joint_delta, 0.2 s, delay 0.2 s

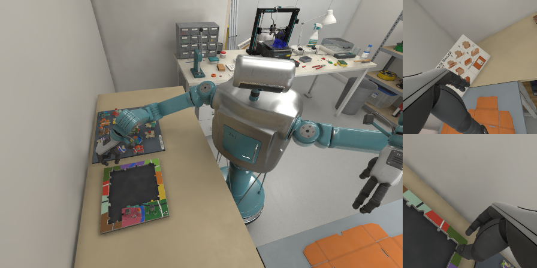R joints 73 45 -34 97 31 -105 57, 626 -377 895, 0 0 -100, 79 -61 0, 12, tips 15 27 125, 15 66 126, 7 43 74. L joints 65 107 2 115 111 -96 25, 360 421 1127, 0 0 -100, -100 0 0, 96, tips 15 12 123, 21 -106 124, 4 -106 125. Torso joints 159. Base. Camera 863 223 1578, -62 -40 -68, -58 81 5

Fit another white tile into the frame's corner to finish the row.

R376673622526607592425499t500500500i500500500m500500500 L499500500500500500500500 B500500500
